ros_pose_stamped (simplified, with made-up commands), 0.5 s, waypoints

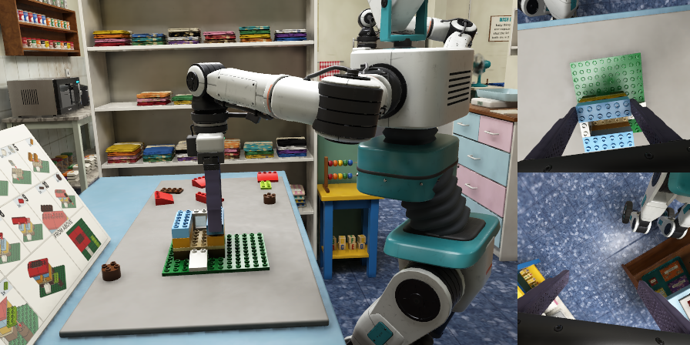R 341 -378 1080, 0 0 -100, 0 100 0, 128. L 233 497 927, 0 0 -100, -68 73 0, 95. Base. Camera -353 1082 1222, 61 -75 -25, -78 -62 -3
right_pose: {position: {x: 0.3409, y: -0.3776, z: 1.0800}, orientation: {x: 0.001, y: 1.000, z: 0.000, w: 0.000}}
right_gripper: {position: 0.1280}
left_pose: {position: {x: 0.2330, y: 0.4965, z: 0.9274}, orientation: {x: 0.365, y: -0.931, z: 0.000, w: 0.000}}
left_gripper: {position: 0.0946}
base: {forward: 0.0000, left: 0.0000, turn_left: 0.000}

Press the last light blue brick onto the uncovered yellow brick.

right_pose: {position: {x: 0.3408, y: -0.3772, z: 1.0803}, orientation: {x: 0.001, y: 1.000, z: 0.000, w: 0.000}}
left_pose: {position: {x: 0.2333, y: 0.4964, z: 0.9069}, orientation: {x: 0.365, y: -0.931, z: -0.001, w: 0.000}}
left_gripper: {position: 0.0850}
base: {forward: 0.0000, left: 0.0001, turn_left: 0.000}
